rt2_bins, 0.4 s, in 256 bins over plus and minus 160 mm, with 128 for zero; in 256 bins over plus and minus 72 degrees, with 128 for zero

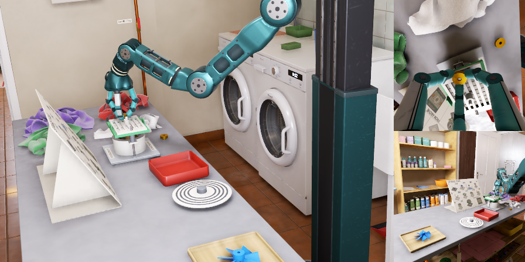R 557 -303 943, 0 0 -100, -71 71 0, 25, tips 0 -21 152, 18 10 152, -17 10 151. Base. Camera 625 1483 1514, -17 -92 -35, -98 20 -7

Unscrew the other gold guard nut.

0 128 128 128 128 128 131 206 128 125 129 132 130 129 125 130 129 128 128 128
